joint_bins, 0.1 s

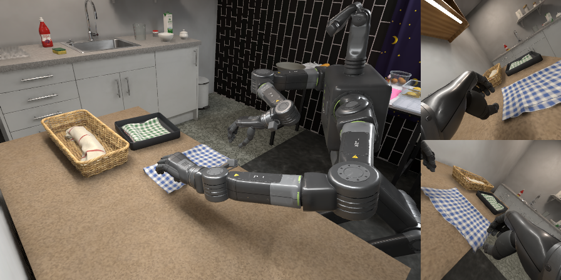R joints 94 -14 -94 102 34 -115 116, 416 159 84, 35 1 -94, 93 -16 34, 26, tips 15 26 124, 21 67 125, 4 67 125, -13 68 121, -28 70 109. L joints 69 82 -74 89 -11 22 97, 572 415 84, 51 -36 -78, -72 33 -62, 27, tips 15 -26 124, 21 -67 125, 4 -68 125, -13 -68 122, -27 -70 109. Torso joints 196. Base. Camera 298 1053 603, 21 -84 -50, -97 -26 4

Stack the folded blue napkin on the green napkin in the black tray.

129 127 128 127 129 128 128 68 128 128 128 128 128 128 128 128 128 128 128 128 128 128 128 128 128 128 129 128 128 128 70 128 128 128 128 128 128 128 128 128 128 128 128 128 128 128 128 128 128 128
